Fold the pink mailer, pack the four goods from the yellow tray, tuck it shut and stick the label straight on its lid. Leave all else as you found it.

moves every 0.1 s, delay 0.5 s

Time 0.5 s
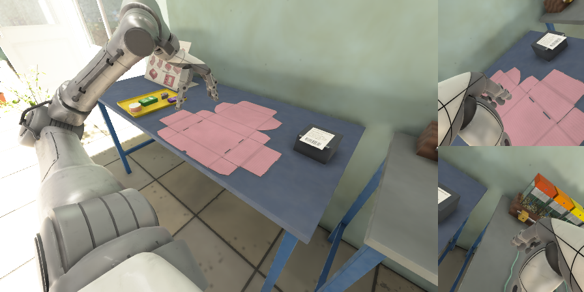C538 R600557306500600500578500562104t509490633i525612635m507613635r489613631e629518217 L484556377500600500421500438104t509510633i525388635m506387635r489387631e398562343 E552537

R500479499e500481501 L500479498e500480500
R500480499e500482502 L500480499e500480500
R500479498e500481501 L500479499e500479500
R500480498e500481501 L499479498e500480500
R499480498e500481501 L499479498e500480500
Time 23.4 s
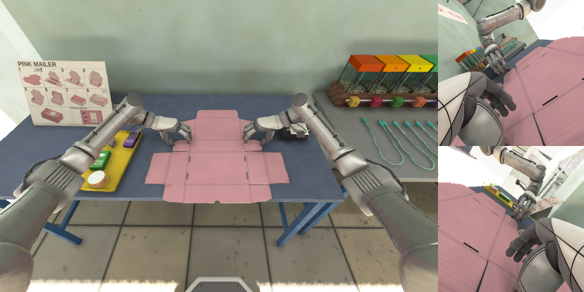C549 R538648387466594501406466503061t512508634i525586635m507586635r489587631e598606304 L458648386534594501406534496061t512492634i525414635m506415635r489413631e397601304 E500548

R504497499t503516499 L499496499t503483499
R519504499499499500500 L484502500500500500500t503484499
R525509500499500503500 L476508500500500498500
R524512500500500505500t499496500 L475510499500500495500t500502500
R517517498501500509500t498491500 L482516498500500492500t498510501
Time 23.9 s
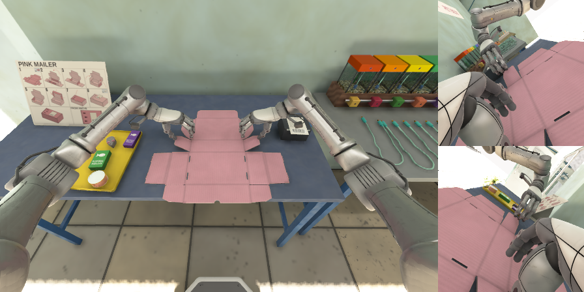C549 R534638388473596501404473503058t512512634i525586635m507586635r489587631e599603307 L462639387527596502404527495058t512489634i525414635m506415635r489413631e395597306 E500548

R509520498501500511500t498490500 L490520499500500489500t498511501
R505519499500500510500 L495520499500500489500
R504515500500500508500 L496516499500500491500
R502507499 L498509498t500502500
R501502498
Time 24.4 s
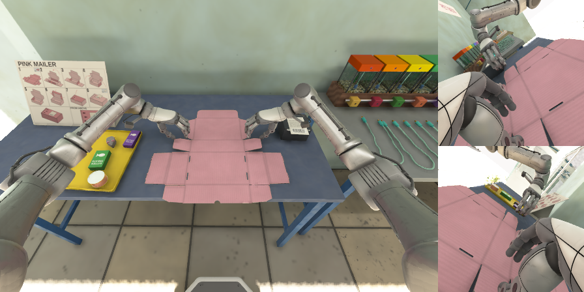C549 R542641388472596501404472503043t515526633i525586635m507586635r489587631e601602306 L455641387527596502404527496042t515472633i525414635m506415635r489413631e393596305 E500548

L500499498501500500500
R500499498500500500500 L500499499
hold
hold
hold
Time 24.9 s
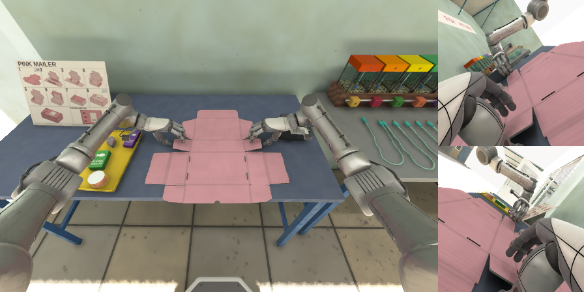C549 R544649388458591501409458502053t513517634i525586635m507586635r489587631e599606304 L452650387542591502410542496052t513483634i525414635m506415635r489413631e396602303 E500548

R496498499 L504498499
R492497500e496496505 L508498499
R488496499500500501500 L512496499500500499500
R486493499500500502500 L515493499500500498500
R485487498500500504500 L517487498500500497500
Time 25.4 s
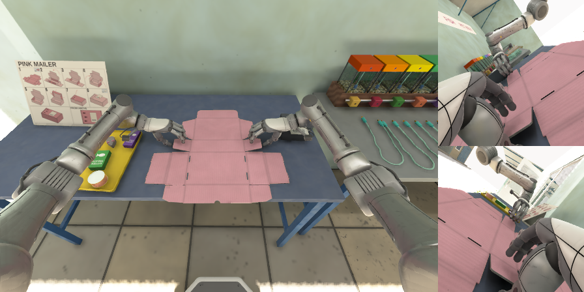C549 R544650388458591501409458502053t513517634i525586635m507586635r489587631e599606304 L452650387543590502410543497053t513484634i525414635m506415635r489413631e396602303 E500548

R484481497501500505500t500502501i500498500m500498500r500498500 L517482497500500495500t500498500i500502500m500502500r500502500
R481480497501500506500t500504500m500499500r500495500 L518480497500499494500t500496500m500501500r500505500e502499502
R479483498500500506500t501510499i500495499m500497499r500494500 L520481498501499494500t501489499i500505500m500503500r500506500
R477487498500500505500t501521497i499490499m500495499 L522486499501500495500t502478496i499510499m500505499
R475491498500500503500t501522496i499490499m500495499 L525492499500500496500t502477495i499511498m500506498
